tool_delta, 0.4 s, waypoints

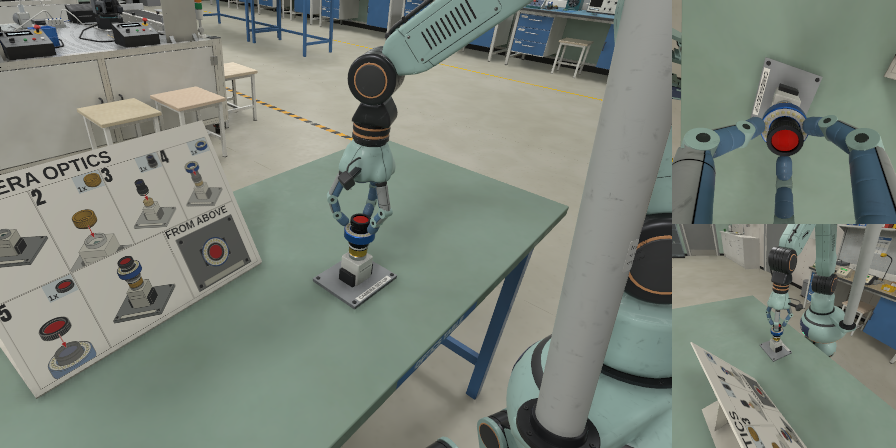R 66 406 653, -1 100 0, -57 -1 82, 45, tips 0 -30 147, 26 15 147, -26 15 147. Base. Camera 551, 3 54 84, 100 -5 0

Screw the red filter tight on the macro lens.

R500501500501500405499t500499500i500500500m501500500 B500500500
